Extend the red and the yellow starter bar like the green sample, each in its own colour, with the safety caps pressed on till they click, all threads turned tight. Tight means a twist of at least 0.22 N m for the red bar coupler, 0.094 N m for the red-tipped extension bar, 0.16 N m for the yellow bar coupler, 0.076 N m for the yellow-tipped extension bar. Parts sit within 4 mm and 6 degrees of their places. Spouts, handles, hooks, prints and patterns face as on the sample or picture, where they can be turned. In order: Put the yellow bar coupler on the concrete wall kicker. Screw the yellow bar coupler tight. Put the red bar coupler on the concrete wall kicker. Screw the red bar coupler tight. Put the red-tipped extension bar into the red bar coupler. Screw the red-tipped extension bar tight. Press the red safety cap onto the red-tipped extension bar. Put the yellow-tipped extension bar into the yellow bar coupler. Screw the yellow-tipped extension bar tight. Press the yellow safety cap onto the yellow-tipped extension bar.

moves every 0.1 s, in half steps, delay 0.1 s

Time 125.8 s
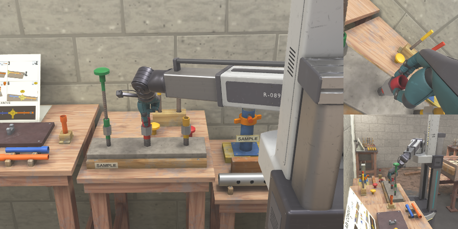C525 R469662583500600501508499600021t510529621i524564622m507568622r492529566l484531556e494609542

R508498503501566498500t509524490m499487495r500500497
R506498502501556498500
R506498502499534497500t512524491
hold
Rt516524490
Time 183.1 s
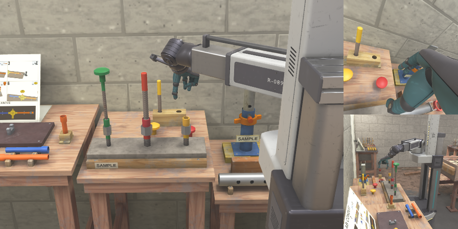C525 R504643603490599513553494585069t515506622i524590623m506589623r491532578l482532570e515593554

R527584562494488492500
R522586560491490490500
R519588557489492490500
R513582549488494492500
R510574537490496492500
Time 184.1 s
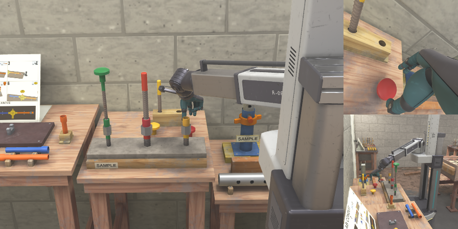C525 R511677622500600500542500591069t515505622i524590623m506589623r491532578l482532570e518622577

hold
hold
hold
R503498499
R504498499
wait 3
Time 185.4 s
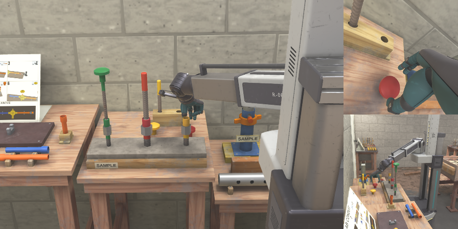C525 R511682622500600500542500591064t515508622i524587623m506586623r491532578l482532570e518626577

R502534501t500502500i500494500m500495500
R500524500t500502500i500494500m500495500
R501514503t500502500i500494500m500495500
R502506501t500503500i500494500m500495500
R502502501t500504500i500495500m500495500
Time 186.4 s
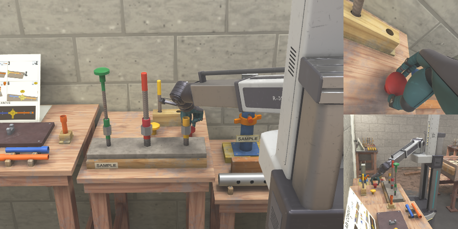C525 R511689622500600500542500591047t515514622i524576623m506577623r491531577l482532569e518633577

Rt502531491i498483497m500483495r500499496l502499496
Rr500499496l502500496
Ri498483497r500499496l501499496
Rr500499496l501499496
R502490501r500499496l500499496
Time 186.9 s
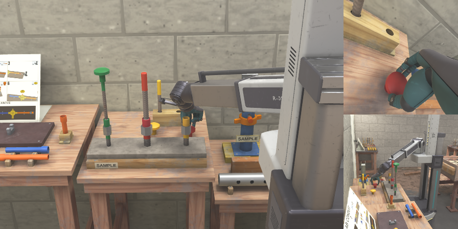C525 R511689622500600500542500591046t515515622i524576623m506576623r492530572l484531562e518633577

R502476501500498500500
R500454500500494500500r500499496
R498432499499494502500
R495412496499492502500r500500496l500501499
R491400490500490500500
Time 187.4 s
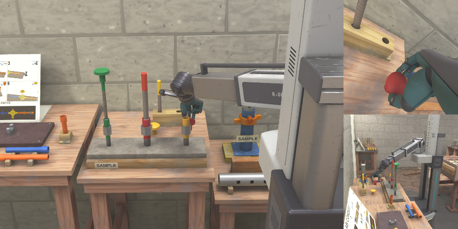C525 R510678622499600500538500592046t515515622i524576623m506576623r492528568l483530558e519625576

R486394485500490500500
R482396483500490500500r500500497
R479398480500490500500
R474398476500490500500
R473400474498492499500
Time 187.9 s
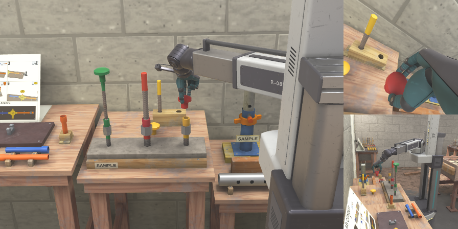C525 R505650617500600501530499596046t515515622i524576623m506576623r492528565l483531557e518602571

R470404471498492499500
R467406467500492500500
R463408466500492500500
R460412463499492502500
R457416460499492502500
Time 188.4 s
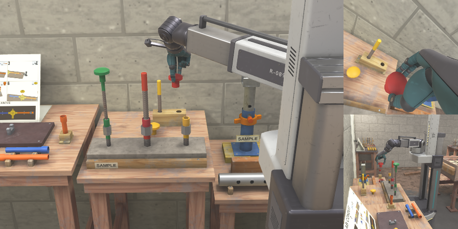C525 R495623607500600500522500598046t515515622i524576623m506576623r492528565l483531557e511576562

R452420456498492499500
R447424452498492499500
R442430448500492500500
R438440445499492502500
R440458446497494501500
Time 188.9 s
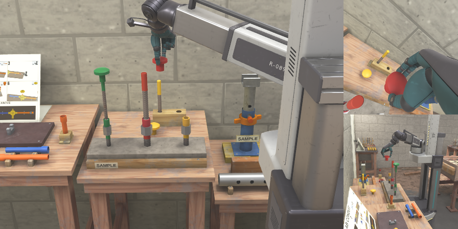C525 R482605594500600501515499599046t515515622i524576623m506576623r492528565l483531557e502562553

R445474450498494499500
R456488462500496500500
R469496474
R486500487499498502500
R497502497
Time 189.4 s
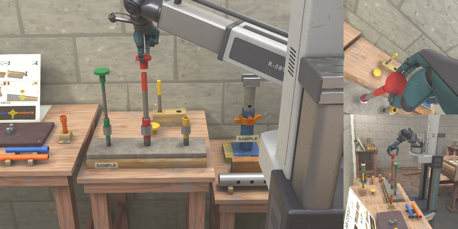C525 R469600583500600500512500599046t515515622i524576623m506576623r492528565l483531557e491557543

Rt501531491m500483495l501500500
hold
hold
R503498503
hold
R504498506
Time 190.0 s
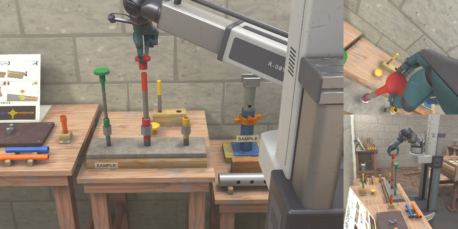C525 R469600583500600500511500599046t514515622i524576623m506577623r492528564l483531556e491557543

hold
hold
hold
R502502501
R501506503
R501510503
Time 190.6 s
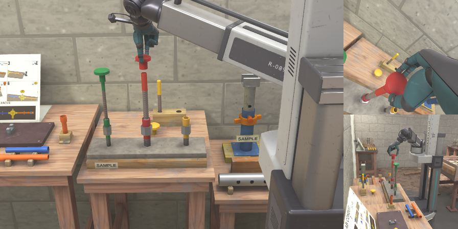C525 R470601583500600500511500599046t514515622i524576623m506577623r492528564l483531556e491557543

R503512503
R503510503
R501510503
R501510503
R501510503
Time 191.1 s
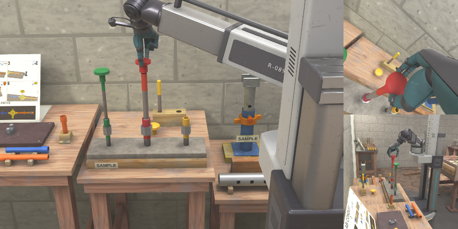C525 R469604584500600500511500599046t514515622i524576623m506577623r492528564l483531556e491559543

R503510503
R503510503
R503512503
R501512503
R501512503
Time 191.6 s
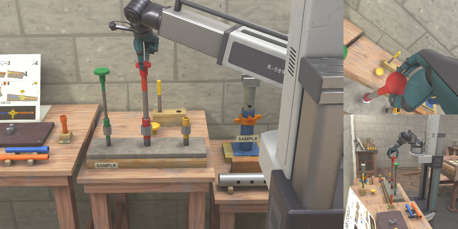C525 R470607584500600500511500599046t514515622i524576623m506577623r492528564l483531556e491562543

R501510503
R504510501
R504510501t504531491
R501510503
R501510503
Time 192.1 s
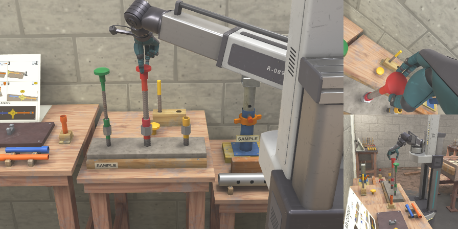C525 R470610584500600500511500599046t514515622i524576623m506577623r492528564l483531556e491565543

R501512503
R501512503
R501512503
hold
R501498503
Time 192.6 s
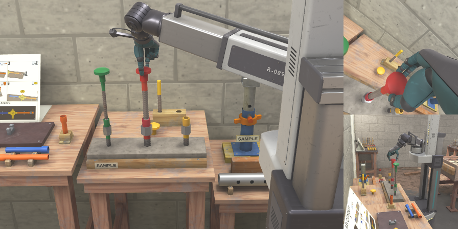C525 R470612584499600500511500599046t515515622i524576623m506577623r492528564l483531556e491567543

hold
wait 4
R502502501t504541484i498477495m499477492
R502506501t505543483i498476495m499476492
R501508503t505544482
R501510503499500497500i497475494m500475491
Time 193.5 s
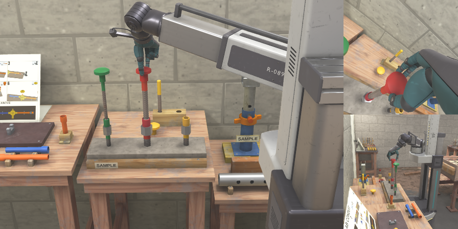C525 R470612584500600500511500599045t515516622i525576623m505576623r492528564l483531556e491567543

R501514503
R501516503
R501518503
R501520503
R501522503i497476495m501476492
R501526503
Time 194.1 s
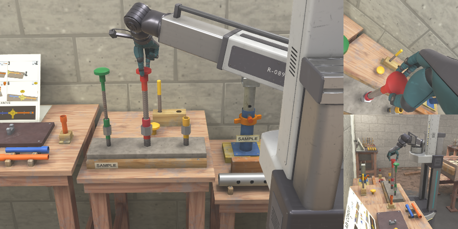C525 R470612584500600500511500599045t515516622i525576623m505576623r492528564l483531556e490567543

hold
hold
R499522502500512500500
R499518502500526500500
R499514502498532499500
R501512503498534499500
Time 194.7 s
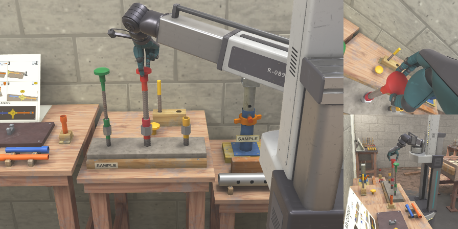C525 R470612584500600500520500598045t512517622i526575623m507577623r492528564l483531556e488567544

R502510501500534500500
R504510501500530500500t508533490i496482497m498481495
R504510501498524499500t505512498i498495499m499493498r500500499
R504510501498520499500t504499501i500501500m499500500r500500501
R506510500498516499500i500501500r499500500
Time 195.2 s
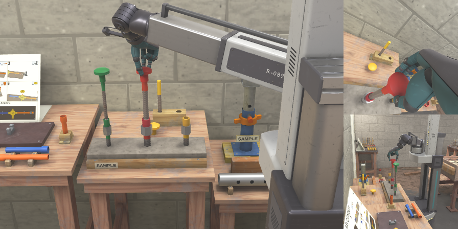C525 R469612584500600500544500590044t504517621i527574623m508579623r492528564l483531556e481567545

R506508500498512499500t505499500i500501500m499500500r500500499
Rt503499500i499501500m500501500r500500499
Rt503497500i499503500m500503500
Rt505493500i498507500m500507500r500500503l500499503
Rt507492500i498510500m500509500l499500508
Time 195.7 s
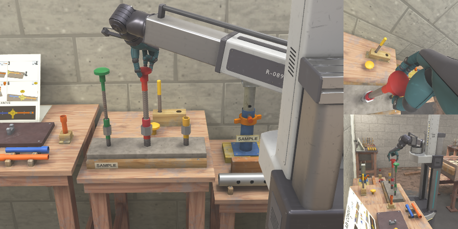C525 R470613584500600500551500586050t507514621i527578623m507581623r492528565l483531556e480568546

Rt505493500i498510500m499510500r499502509l499500507
Rl499502510
R501498503m499503500r499501505
R501490503500496500500t501500501m500499500r500501503
R502480505500492500500m500498500r500501503
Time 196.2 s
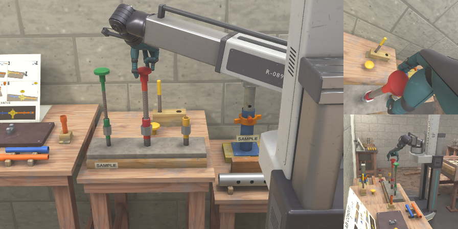C525 R469613584500600500551500586071t514505621i524590623m506592623r491530575l482531567e480568546

R504466514500486500500l500501502
R505456529499478502500
R508460551502472505500l501501502
R510470569506468506500t500501500m500498500
R511488578508468507500t500505500i499496500m500495500
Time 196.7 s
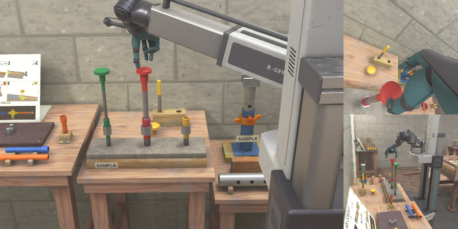C525 R470605589499600500537500593070t515505622i524590623m506590623r491531578l482532570e484560549

R513502580510468508500t500508500i500492500m500492500
R515512579512468508500t500510500i500490500m500490500
R515520579512468508500t500509500i500489500m500489500
R516530577511468506500i500489500m500489500
R516536577509468503500t500505500i500495500m500495500
